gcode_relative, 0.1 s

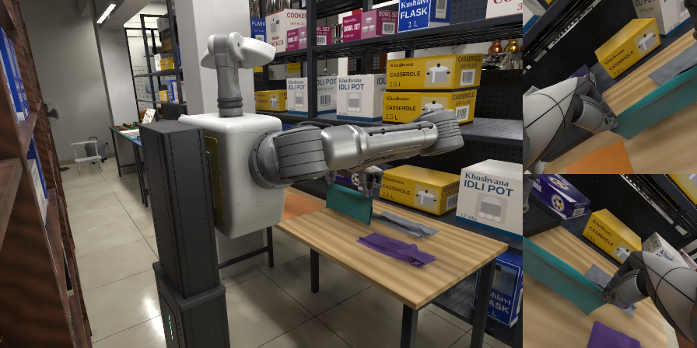R 643 37 140, 5 0 -100, 100 0 5, 0, tips 17 41 135, 18 55 136, 7 48 68, -11 47 60. L 645 246 141, 5 0 -100, -100 0 -5, 0, tips 17 -41 135, 18 -56 136, 7 -48 68, -11 -46 60. Base. Camera -339 -766 597, 51 82 -28, 84 -54 -6

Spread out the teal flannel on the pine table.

T1 G91 G1 X-1.5 Y0.8 Z-7.0 A0.3 B-0.9 C0.0 S0.0
T2 G91 G1 X-1.8 Y-0.4 Z-6.8 A0.1 B-1.2 C0.0 S0.0
